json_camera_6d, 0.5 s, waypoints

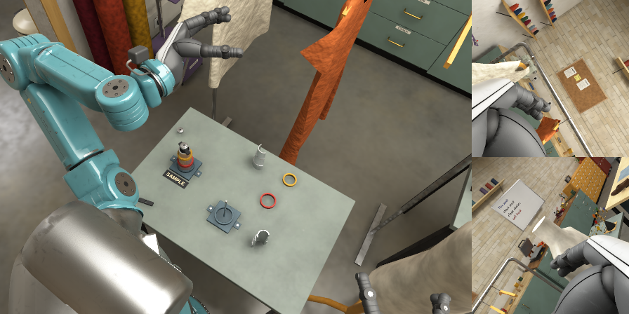R 226 183 495, 20 -85 49, 95 29 11, 96, tips 15 -12 123, 21 106 124, 4 106 125. L -11 -218 638, 97 -22 4, 20 78 -59, 96, tips 15 12 123, 21 -106 124, 4 -106 125. Base. Camera 1247, 8 -48 -87
{"right": {"position": [0.226, 0.183, 0.495], "rotation": [0.229, -0.443, -0.867, 0.952, 0.286, 0.106], "gripper": 0.096, "thumb": [0.015, -0.012, 0.123], "index": [0.021, 0.106, 0.124], "middle": [0.004, 0.106, 0.125]}, "left": {"position": [-0.011, -0.218, 0.638], "rotation": [-0.094, -0.583, -0.807, 0.202, 0.783, -0.589], "gripper": 0.096, "thumb": [0.015, 0.012, 0.123], "index": [0.021, -0.106, 0.124], "middle": [0.004, -0.106, 0.125]}, "base": [0.000, 0.000, 0.000]}

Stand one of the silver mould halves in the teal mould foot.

{"right": {"position": [0.225, 0.184, 0.495], "rotation": [0.229, -0.442, -0.867, 0.952, 0.286, 0.106], "gripper": 0.096, "thumb": [0.015, -0.012, 0.123], "index": [0.021, 0.106, 0.124], "middle": [0.004, 0.106, 0.125]}, "left": {"position": [0.029, -0.152, 0.684], "rotation": [0.069, -0.870, -0.488, -0.043, 0.486, -0.873], "gripper": 0.096, "thumb": [0.015, 0.012, 0.123], "index": [0.021, -0.106, 0.124], "middle": [0.004, -0.106, 0.125]}, "base": [0.000, 0.000, 0.000]}
